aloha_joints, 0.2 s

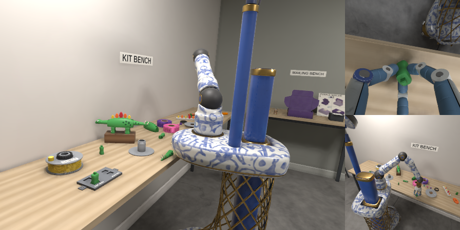R joints 68 45 -19 103 23 36 -157, 115 -462 29, 0 0 -100, 56 83 0, 19, tips 0 -16 146, 15 9 146, -17 10 146. Torso joints 590. Base. Camera 30 1058 434, 19 -96 -20, -98 -21 6
[1.195, 0.784, -0.334, 1.803, 0.400, 0.624, -2.738, 0.13, 0.000, -0.016, 0.146, 0.015, 0.009, 0.146, -0.017, 0.010, 0.146, 0.590, 0.000, 0.000, 0.000]

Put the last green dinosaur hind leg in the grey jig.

[1.195, 0.784, -0.334, 1.803, 0.400, 0.624, -2.738, 0.03, 0.000, -0.005, 0.142, 0.002, 0.001, 0.139, -0.002, 0.002, 0.139, 0.590, 0.000, 0.000, 0.000]
